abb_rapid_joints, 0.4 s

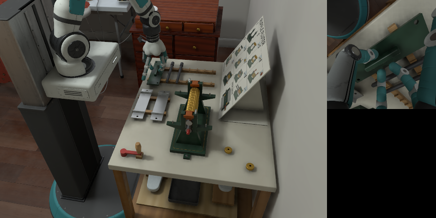R joints -49 17 135 -4 26 53, 312 276 47, 5 0 -100, 100 0 5, 30, tips 0 -23 146, 111 -36 131, 13 18 147, -13 18 147, -112 -36 130. Torso joints 668. Base. Camera 614 -864 835, -18 72 -67, 98 20 -5
MoveAbsJ [-48.8,17.4,135.2,-4.5,25.6,52.5], vmax, fine, tool0;
g_MoveTo 29.7;
Set_thumb [0.0,-23.3,146.4];
Set_index [111.0,-36.0,131.0];
Set_middle [13.4,18.2,146.5];
Set_ring [-13.3,18.4,146.6];
Set_little [-111.6,-36.2,130.4];
Set_torso [667.6];
Set_base [0.0,0.0,0.0];

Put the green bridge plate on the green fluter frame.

MoveAbsJ [-48.7,18.9,135.3,-5.3,23.6,53.3], vmax, fine, tool0;
g_MoveTo 25.3;
Set_thumb [0.0,-20.7,146.3];
Set_index [112.9,-36.2,128.9];
Set_middle [11.4,15.7,146.5];
Set_ring [-11.3,15.4,146.7];
Set_little [-113.3,-36.6,129.5];
Set_base [0.1,0.1,0.0];
